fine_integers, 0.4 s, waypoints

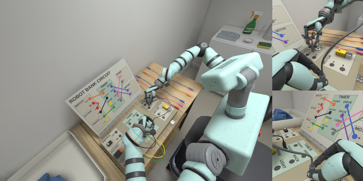R 490 113 930, -37 57 -73, 83 56 1, 2, tips 13 29 105, 13 49 106, 6 38 55. L 392 208 931, -35 -54 -77, -83 55 0, 1, tips 14 -31 104, 13 -50 105, 6 -38 52. Base. Camera 221 446 1568, 48 -43 -77, -74 -67 -9
49005,11292,93028,-11496,-21604,-4576,154,1263,2923,10482,1318,4907,10562,574,3766,5521,39181,20770,93081,11786,-21987,4315,68,1405,-3080,10422,1344,-4995,10508,581,-3822,5245,0,0,0

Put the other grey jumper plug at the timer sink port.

48970,11224,92764,-11491,-21607,-4573,0,1359,3622,10277,1421,4208,10338,573,3767,5535,39221,20823,92906,11798,-22057,4344,0,1590,-4359,9934,1487,-3781,10046,580,-3823,5234,-4,2,-2
